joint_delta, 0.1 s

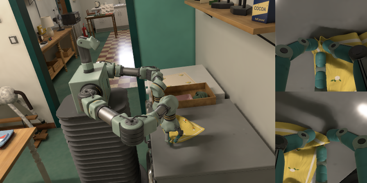R joints 89 56 -95 113 -125 103 29, 450 -285 865, 0 0 -100, -100 6 0, 23, tips 0 -19 146, 16 9 147, -18 11 146. L joints 79 -1 -83 94 -142 121 92, 417 -96 865, 1 0 -100, 76 65 0, 11, tips 0 11 146, 12 -7 146, -13 -8 146. Torso joints 310. Base. Camera 356 -1180 1652, -5 89 -46, 99 -1 -13

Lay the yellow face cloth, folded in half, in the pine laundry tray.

R498491499492499500502493t500504500i496497500m503498500 L500498498486501495491493t500496500i497502500m503503500 B500500500
